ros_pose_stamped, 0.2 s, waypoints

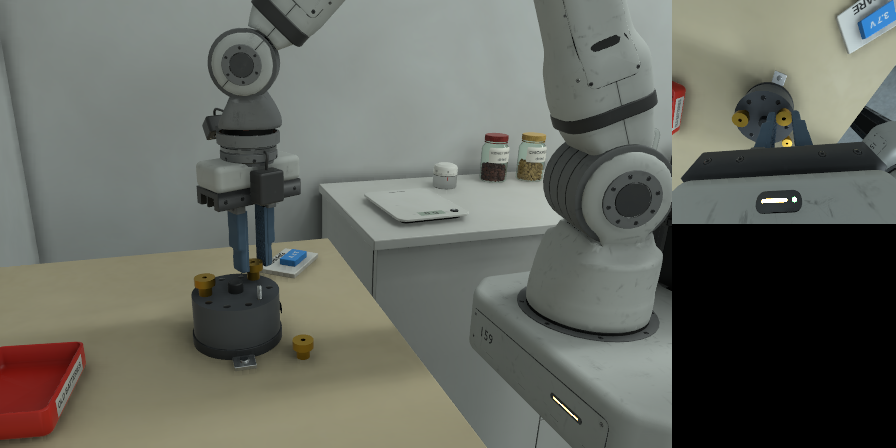R 463 -103 88, 0 0 -100, -91 -41 0, 21. Base. Camera 552 519 343, -28 -90 -32, -96 29 1
pose: {position: {x: 0.4633, y: -0.1030, z: 0.0880}, orientation: {x: -0.841, y: 0.541, z: -0.002, w: 0.001}}
gripper: {position: 0.0213}
base: {forward: 0.0000, left: 0.0000, turn_left: 0.000}

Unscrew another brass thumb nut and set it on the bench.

pose: {position: {x: 0.4637, y: -0.1029, z: 0.0878}, orientation: {x: -0.951, y: 0.309, z: -0.002, w: -0.001}}
gripper: {position: 0.0115}
base: {forward: 0.0001, left: 0.0000, turn_left: 0.000}
